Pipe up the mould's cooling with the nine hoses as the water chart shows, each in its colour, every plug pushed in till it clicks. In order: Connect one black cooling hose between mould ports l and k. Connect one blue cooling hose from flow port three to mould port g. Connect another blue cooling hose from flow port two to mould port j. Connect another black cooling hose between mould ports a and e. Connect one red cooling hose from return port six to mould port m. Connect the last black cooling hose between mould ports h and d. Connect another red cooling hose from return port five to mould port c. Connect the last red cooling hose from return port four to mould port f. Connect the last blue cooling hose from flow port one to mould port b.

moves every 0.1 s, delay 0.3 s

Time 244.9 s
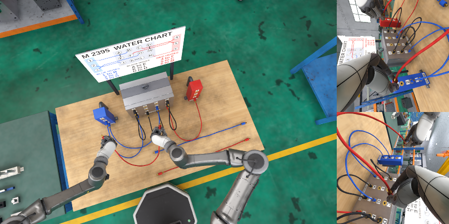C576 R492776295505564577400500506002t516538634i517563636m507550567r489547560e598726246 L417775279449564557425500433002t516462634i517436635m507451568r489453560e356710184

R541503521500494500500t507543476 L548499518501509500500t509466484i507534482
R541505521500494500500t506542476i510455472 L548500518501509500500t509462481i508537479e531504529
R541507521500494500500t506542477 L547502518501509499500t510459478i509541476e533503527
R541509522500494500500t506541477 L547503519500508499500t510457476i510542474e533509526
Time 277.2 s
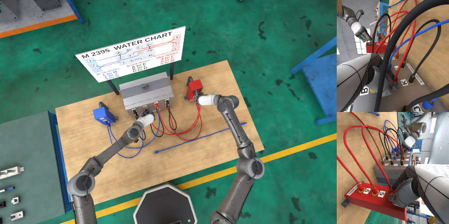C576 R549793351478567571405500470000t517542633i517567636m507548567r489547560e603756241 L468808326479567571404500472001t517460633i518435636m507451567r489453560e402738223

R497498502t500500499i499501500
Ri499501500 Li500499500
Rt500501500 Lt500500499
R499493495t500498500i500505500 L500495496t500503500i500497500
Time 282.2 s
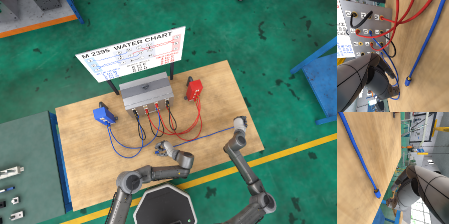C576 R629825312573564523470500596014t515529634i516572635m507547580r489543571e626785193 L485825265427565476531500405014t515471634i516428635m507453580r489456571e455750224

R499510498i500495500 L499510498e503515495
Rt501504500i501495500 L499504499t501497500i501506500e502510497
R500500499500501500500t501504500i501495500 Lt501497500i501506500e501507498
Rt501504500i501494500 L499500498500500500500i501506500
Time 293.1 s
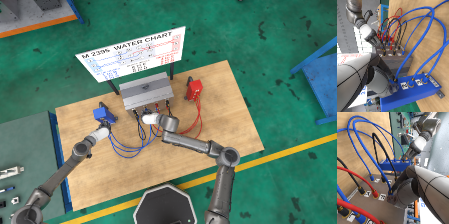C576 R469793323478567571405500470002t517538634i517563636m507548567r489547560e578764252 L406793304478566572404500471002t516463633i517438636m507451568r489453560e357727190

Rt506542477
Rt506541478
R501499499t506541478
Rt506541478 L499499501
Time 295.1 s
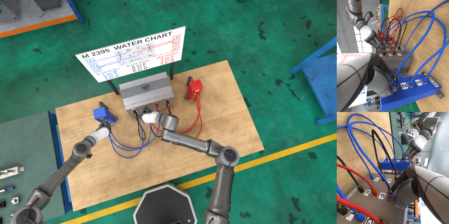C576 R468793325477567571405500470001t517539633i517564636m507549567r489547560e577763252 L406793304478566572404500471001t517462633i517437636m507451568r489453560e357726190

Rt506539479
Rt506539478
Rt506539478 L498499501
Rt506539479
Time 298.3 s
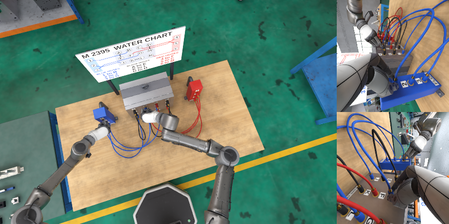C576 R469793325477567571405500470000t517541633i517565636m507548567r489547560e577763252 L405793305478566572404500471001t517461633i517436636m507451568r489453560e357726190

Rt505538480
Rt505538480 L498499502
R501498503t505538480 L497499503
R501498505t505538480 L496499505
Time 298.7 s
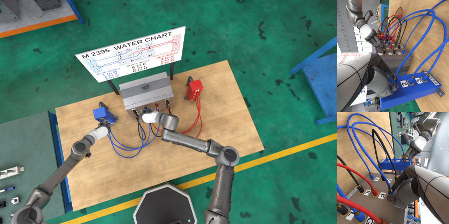C576 R469793325477567571405500470000t517541633i517565636m507548567r489547560e577763252 L405793305478566572404500471001t517461633i517436636m507451568r489453560e357727190

R500499507t505537480 L495499507
R499499509t505537480 L495499508
R499499511t505537480 L494500510
R498500512t505537480i510454472 L493500511
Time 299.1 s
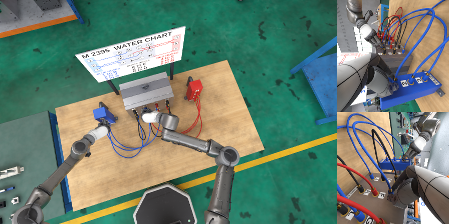C576 R469793325477567571405500470000t517541633i517565636m507548567r489547560e577763253 L405793306479567572404500471001t517461633i517436636m507451568r489453560e357727190

R498500512t505537480 L494500512t505461479
R498499512t505539478i509456474 L494499512t505461479
R497500514t505539478 L493499513t505461479
R499502503500500500500t505539478 L499502503500500500500t505461479
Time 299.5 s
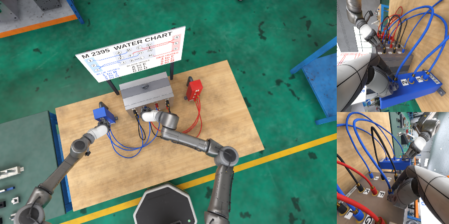C576 R468793326477567571405500469000t517541633i517565635m507548567r489547560e576762253 L404793307479567571404500471001t517461633i517436636m507451568r489453560e358728191

R499502502t505539478 Lt505462479
Rt505539478 Lt505461479
Rt505539478 Lt505461479
Rt505539478 Lt505461479
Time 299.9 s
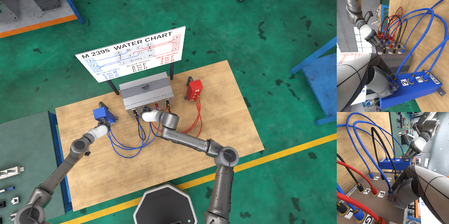C576 R468793326477567570405500469000t517541633i517565635m507548567r489547560e576762253 L404793307479567571404500472001t517461633i517436636m507451568r489453560e359728192

Rt505539478 Lt505461479
Rt505539478 Lt505461479
Rt505539478 Lt505461479
Rt505539478 Lt505461479
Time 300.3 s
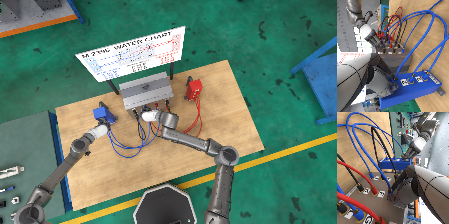C576 R468793326477567570405500469000t517541633i517565635m507548567r489547560e576762253 L404793307479567571404500472001t517461633i517436636m507451568r489453560e358728192

R500500501500500500500t505539478 Lt505461479
Rt505539478 Lt505461479
Rt505539478 Lt505461479
Rt505539478 Lt505461479
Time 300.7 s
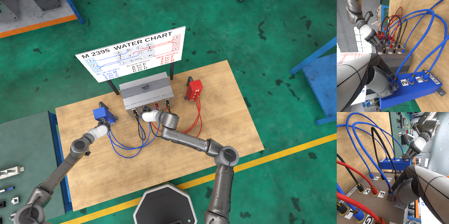C576 R468793326477567570405500469000t517541633i517565635m507548567r489547560e576762253 L404793307479567571404500472001t517461633i517436636m507451568r489453560e358728191

R500500500t505539478 Lt505461479
Rt505539478 Lt505461479
Rt505539478 Lt505461479
Rt505539478 Lt505461479
Rt505539478 Lt505461479
R499500501t502521491i504475490 L499501504500500500500t502479492i504525490
R499501503499499500500t500501500i500499500 L499501504499501500500t500499500i500501500
R499501504498499500500t500500499i500501500 Lt500501500i499499500
Rt500500499i500501500 L500502503
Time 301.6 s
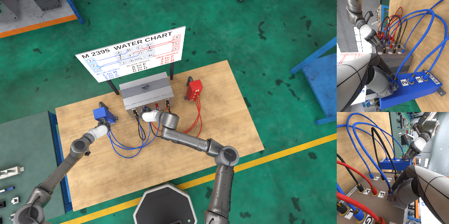C576 R468793326477567570405500469000t517541633i517565635m507548567r489547560e576762253 L404793307479567571404500472001t517461633i517436636m507451568r489453560e358727191

Ri500500499 Lt500500499i499500499
Rt500499500i500501500 Li499499500
R501492495t499496501i500505500m500500501 L502494497t499504500i499495500m500500501
R504482489t498491501i499506500m500500502r500498505 L503483490t499508501i499492499m500499504r500502505
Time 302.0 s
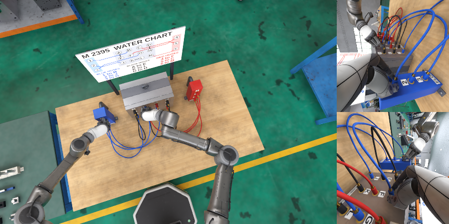C576 R468794327476568569405499468003t517538633i517568636m507548567r489547560e576761254 L404793308480568571404500473004t516463633i517435636m507451568r489453560e359727192

R508473478i500504500m500499507r501497507 L507473477t499507501i500495499m500501507r500503507
R511468466i499500500m499501508r501497507 L510468465t499503501i500498500m500504506r500502508
R515469459t500499501i500498500m499500507r500499506 L511469457m499501506r500501506
R519473457501500500500m500501504 L509473454m499500505r500501504
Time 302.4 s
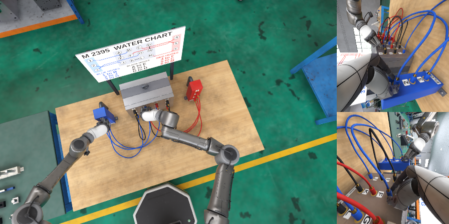C576 R469790326476569569405500468010t516534633i517572636m507548568r489546561e578760253 L404790306480568571404500473011t516467633i516430636m507451569r489454561e358723190

R522478458 L506478453500500500500i500501500
R524481459501500500500m500500502r500500501 L504481451501500500500m500500502r500500501
R524484459501501500500 L502483452501499500500m500500501r500500501
R523485462501501500500 L502485455
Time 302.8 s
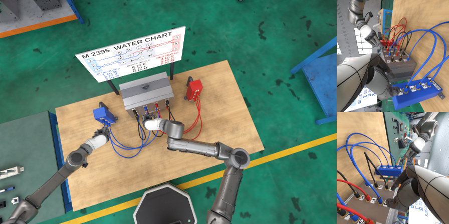C576 R475777309476567570405500468014t515529634i516572636m507548577r489544570e589755249 L409777289480567571404500472014t515471634i516427636m507453578r489456570e353709179

R519487470m500499501 L502488464500500501500
R513492480500500500500 L501492476
R507496489m500499501 L500496487500500500500
L500499495
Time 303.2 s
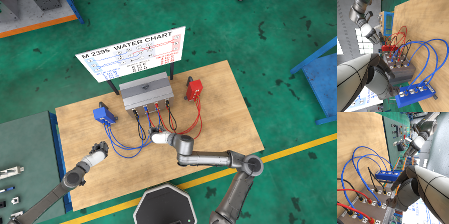C576 R485769292477566572405500469014t515530634i516572636m507548579r489544571e603752242 L410770269479566572404501471014t515470634i517428636m507453580r489457571e348701162

hold
hold
hold
hold
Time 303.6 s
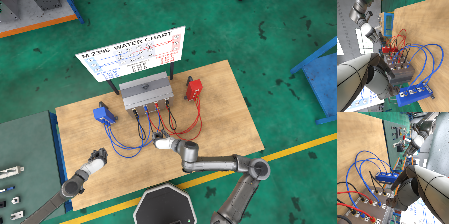C576 R489767286477566572405500469013t515530634i516572636m507547580r489544571e607749239 L410768262479565573404500471014t515470634i517428636m507453580r489457571e347699157

hold
R500499499
hold
hold
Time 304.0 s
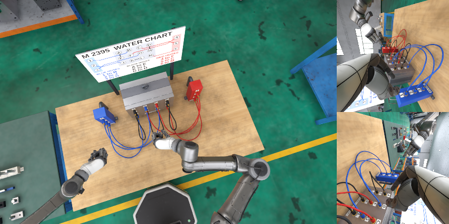C576 R489767286477566572405500469013t515530634i516572636m507547580r489544571e607749239 L410768262479565573404500472014t515470634i517428636m507453580r489457571e347699157

hold
hold
hold
hold
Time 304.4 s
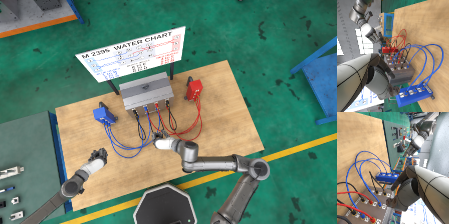C576 R489767286477566572405500469013t515530634i516572636m507547580r489544571e607749239 L410768262479565573404500472014t515470634i517428636m507453580r489457571e347699157

hold
hold
hold
hold
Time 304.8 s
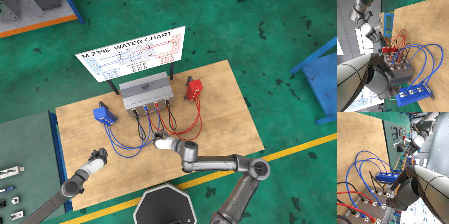C576 R489767286477566572405500469013t515530634i516572636m507547580r489544571e607749239 L410768262479565573404500472014t515470634i517428636m507453580r489457571e347699157

done
